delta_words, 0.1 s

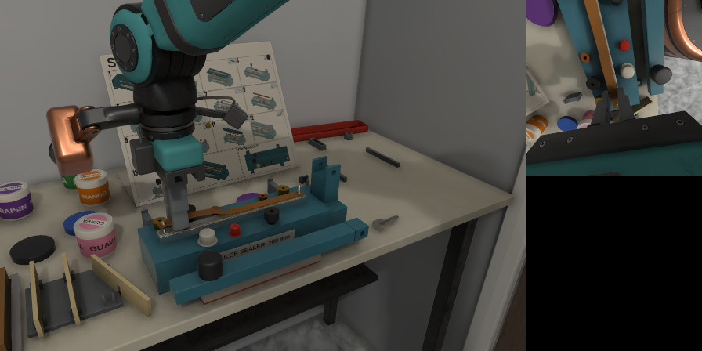R -114 297 471, 0 100 0, 48 0 -87, 14. Camera 379, 0 45 89, 100 0 0

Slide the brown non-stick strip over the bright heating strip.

R down 4 tipaway 0 close 14
